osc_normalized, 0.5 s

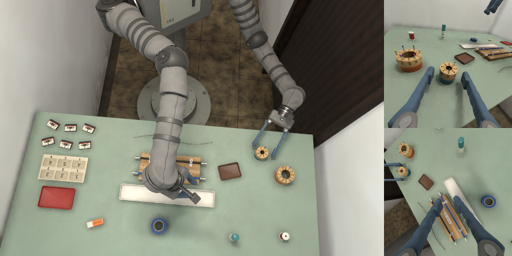R 698 -319 207, 17 30 -94, 52 -84 -17, 31. L 698 57 36, 44 -83 -34, -89 -46 0, 74. Camera 833 -430 1299, -27 20 -94, 52 85 3

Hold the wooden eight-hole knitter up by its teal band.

[0.000, 0.000, 0.000, 0.000, 0.000, 0.000, 0.51, 0.035, -0.057, -0.033, 0.000, 0.000, 0.000, -0.19]
